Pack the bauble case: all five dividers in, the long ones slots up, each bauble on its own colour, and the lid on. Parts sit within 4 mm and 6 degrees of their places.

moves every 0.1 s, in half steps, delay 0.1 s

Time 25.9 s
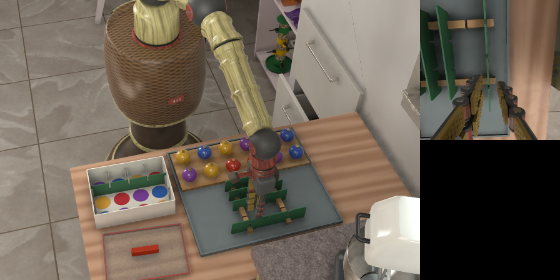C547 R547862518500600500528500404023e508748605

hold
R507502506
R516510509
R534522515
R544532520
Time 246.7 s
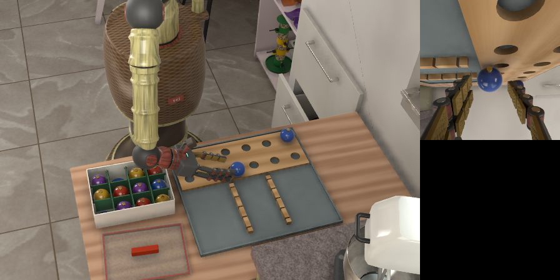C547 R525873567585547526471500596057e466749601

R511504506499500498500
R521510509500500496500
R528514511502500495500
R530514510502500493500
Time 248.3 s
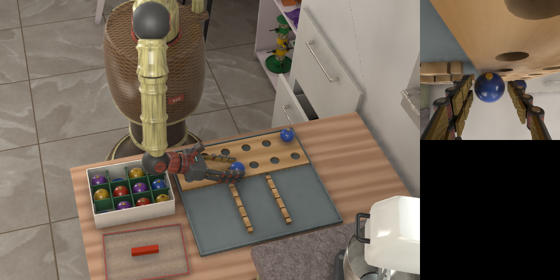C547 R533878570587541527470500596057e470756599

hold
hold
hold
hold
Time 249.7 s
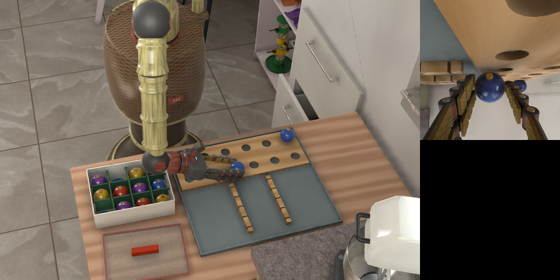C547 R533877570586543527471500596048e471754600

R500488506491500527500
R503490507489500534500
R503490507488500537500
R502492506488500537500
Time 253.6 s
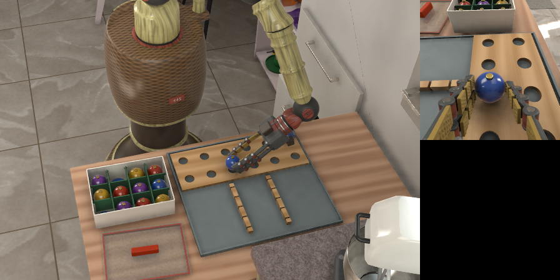C547 R536876577425563477471500596048e541747633

hold
R500500500
R500506500
R499510498
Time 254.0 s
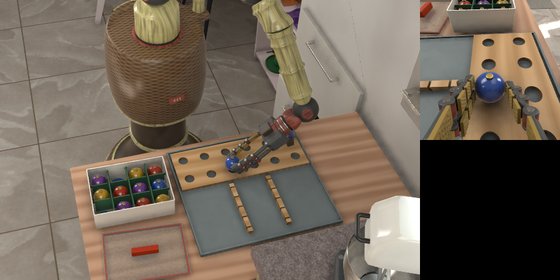C547 R536877577425562477471500596048e541748633

R499508498502498499510
R499502498501498497509
R498500501499500498500
hold
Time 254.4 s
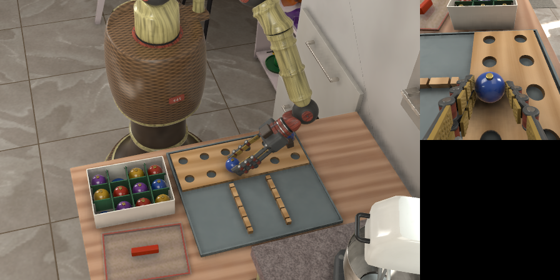C547 R536879576426563477471500596049e541749632

hold
hold
hold
hold
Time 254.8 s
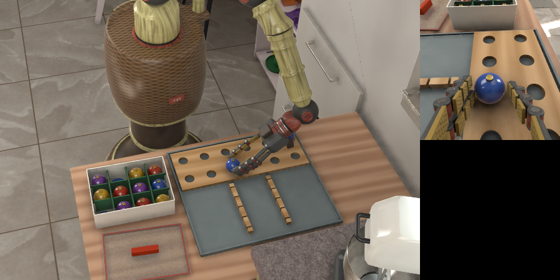C547 R536879576426563477471500596057e541749632

R498488501501500497500
R501478502503500492500
R503470501504500483500
R501470504508500476500
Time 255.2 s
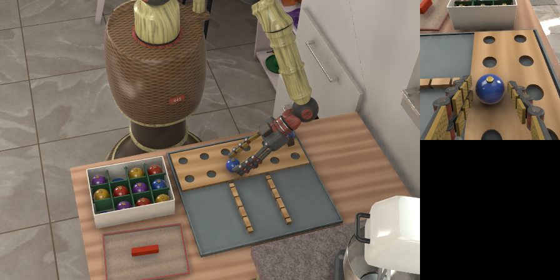C547 R536876576429567478471500596057e539744633

R504468505509500469500
R504468505512500463462
R501470504512500463500
R497474503512500463500
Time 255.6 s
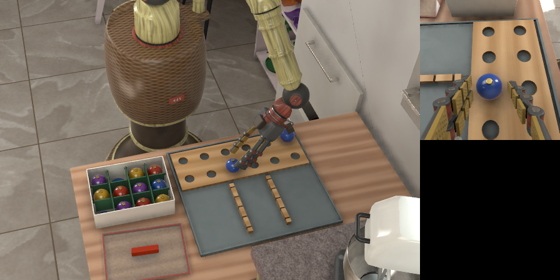C547 R537871577445582483470500596057e531732635

R492480501512502463500
R487484499511504462500
R481488496509504462500
R479488495509504462500
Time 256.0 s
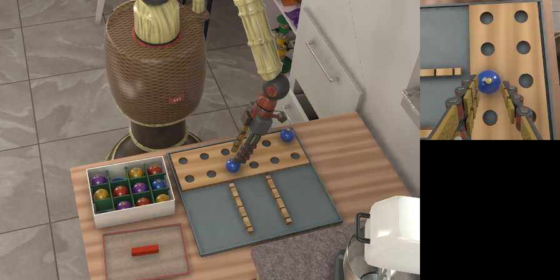C547 R536867577469595490472501596032e518720635

R479490495509504462500
R479490495510502464500
R480492497509502467500
R483490496508502469500
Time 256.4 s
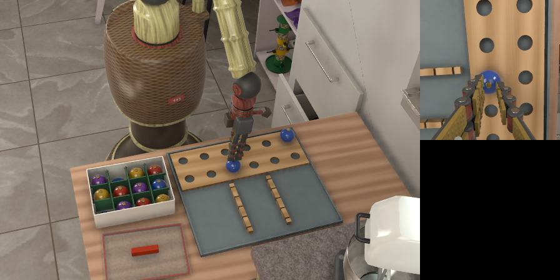C547 R532866576494600497474501596019e505714634

R486494497506502476500
R490494497503502486500
hold
R498496501499500498500
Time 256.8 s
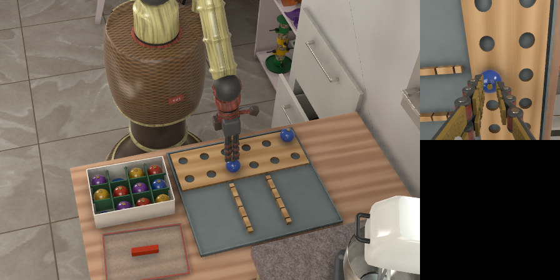C547 R530865575509600500476502597019e497712632

hold
hold
R499504503
R501510502
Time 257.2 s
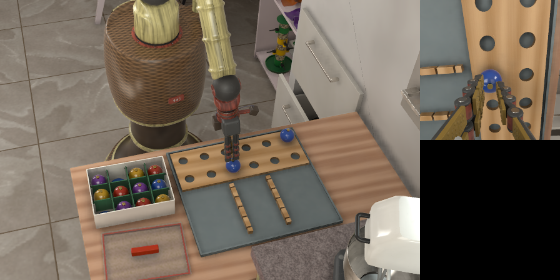C547 R530865575509600500476502597019e497712632

R501518502501500502500
R503520501499500503500
R501520502
R500514500
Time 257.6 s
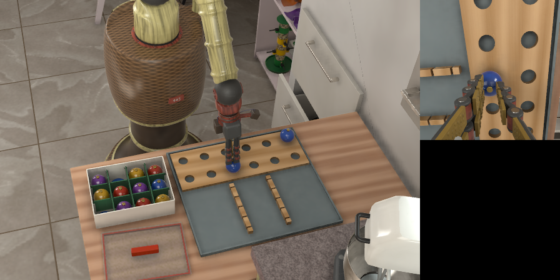C547 R531870576508600500475502597019e499715630

hold
R498498501
R496498501500500500490
R498498501500500500489
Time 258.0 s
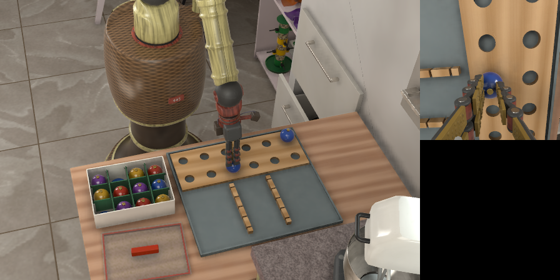C547 R531871575508600500475502597019e499715629

hold
hold
hold
hold
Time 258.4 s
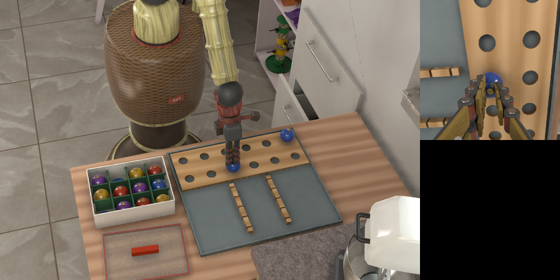C547 R531871575508600500475502597010e499715629

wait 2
R496490501500500500497
R496480501
R498462501
R496448501
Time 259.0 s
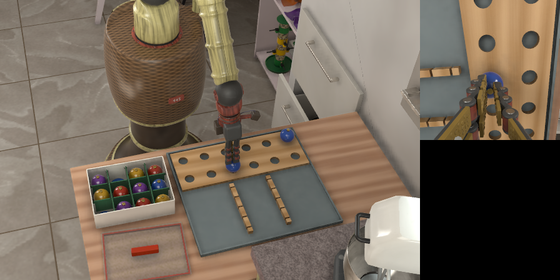C547 R531869575508600500475502597010e498713631

R485434499
R471430498
R452440493
R434456491501500502500
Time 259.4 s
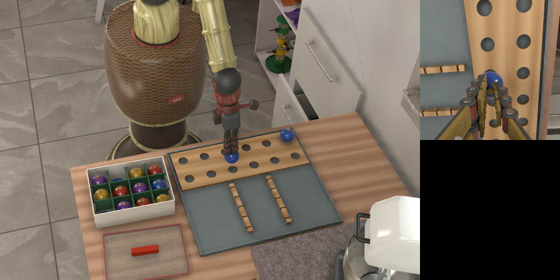C547 R528857575508600499476502597010e494707636

R418474488
R413486486501500504500
R410496487
R410498487
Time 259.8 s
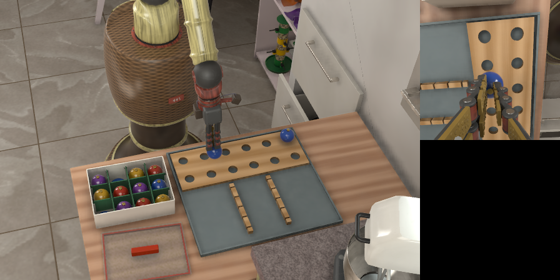C547 R510851572507600500475501597010e484703638

R410498487500500504500
R410498487
R410498489500500504500
R412498489
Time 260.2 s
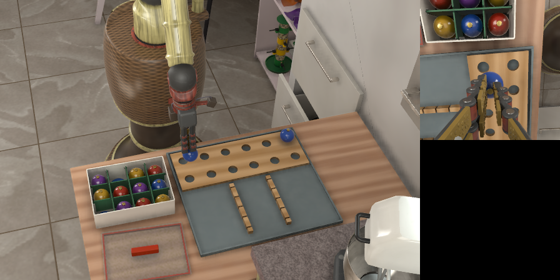C547 R491852569505600500475501597010e475703637

R411498487500500504500
R411498487
R412496489
R412496489500500504500
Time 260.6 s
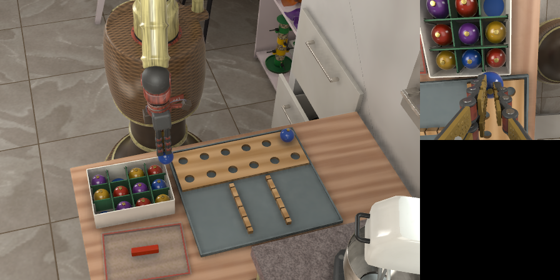C547 R473852566504600500475500597010e467703635

R412496489
R414498488
R414500488500500504500
R417500489
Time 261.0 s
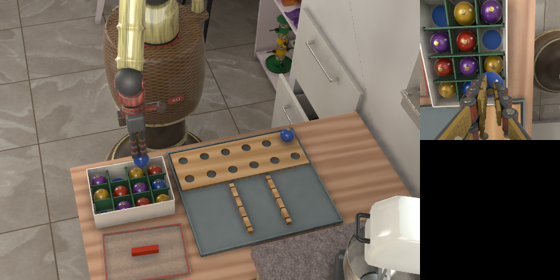C547 R454852564503600501475500597010e459705633

R430504490500500504500
R446512493
R469514497
R485512499
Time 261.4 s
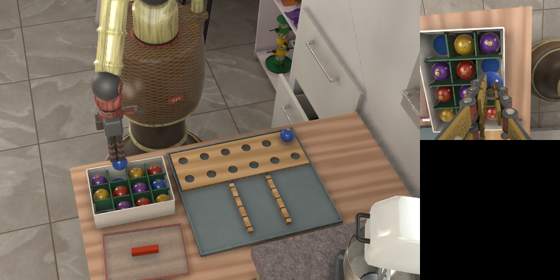C547 R441853561501600501475500597010e454707631

R496506501
hold
hold
hold
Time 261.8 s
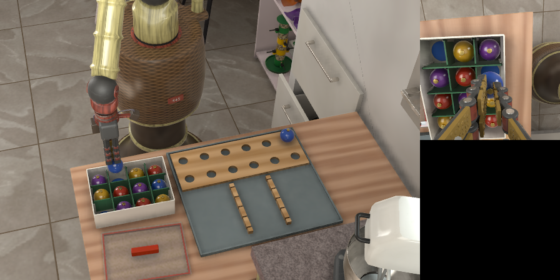C547 R439856561500600501475499597010e453708630

hold
hold
R505496502
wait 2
R501496504
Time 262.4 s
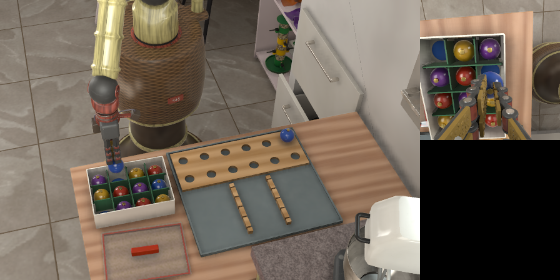C547 R440856561500600501475500597010e453708630

hold
Re501500485
R501506504
R503518503
R503536503
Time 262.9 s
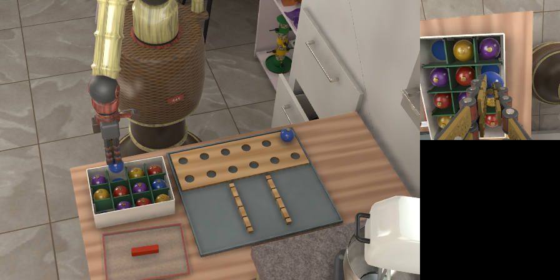C547 R440856561500600500475500597010e453708629

R503548501
R501554504
R501550504
R500536504
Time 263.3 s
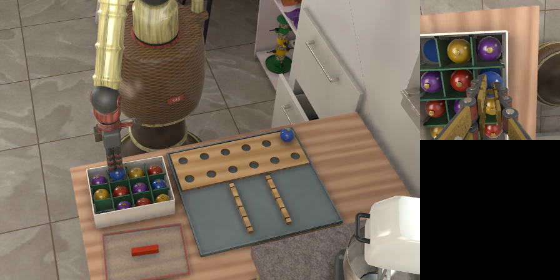C547 R440868561500600501475499597010e452715622

R501522502498500501509
R501508502
hold
hold
